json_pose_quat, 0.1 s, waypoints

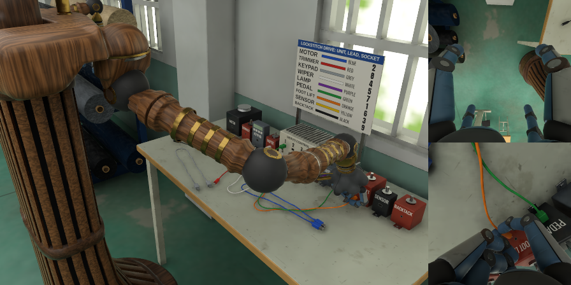R 719 -625 834, 34 -3 -94, 94 -7 35, 0, tips 0 33 124, 9 -1 163, -1 -29 69, -9 -1 163. L 400 649 1162, 0 0 -100, 67 -74 0, 195, tips 0 110 179, 110 0 179, 0 -110 179, -110 0 179. Base. Camera -351 -1149 1640, 57 69 -45, 77 -64 -2
{"right": {"position": [0.719, -0.625, 0.834], "rotation": [0.129, 0.721, 0.670, 0.119], "gripper": 0.000, "thumb": [0.000, 0.033, 0.124], "index": [0.009, -0.001, 0.163], "middle": [-0.001, -0.029, 0.069], "ring": [-0.009, -0.001, 0.163]}, "left": {"position": [0.400, 0.649, 1.162], "rotation": [0.002, 0.933, 0.360, 0.000], "gripper": 0.195, "thumb": [0.000, 0.110, 0.179], "index": [0.110, 0.000, 0.179], "middle": [0.000, -0.110, 0.179], "ring": [-0.110, 0.000, 0.179]}, "base": [0.000, 0.000, 0.000]}

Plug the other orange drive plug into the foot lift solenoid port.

{"right": {"position": [0.723, -0.626, 0.832], "thumb": [0.000, 0.033, 0.123], "index": [-0.004, -0.001, 0.152], "middle": [0.001, -0.026, 0.059], "ring": [0.004, 0.000, 0.152]}, "left": {"position": [0.399, 0.650, 1.162], "rotation": [0.002, 0.934, 0.358, -0.001]}}
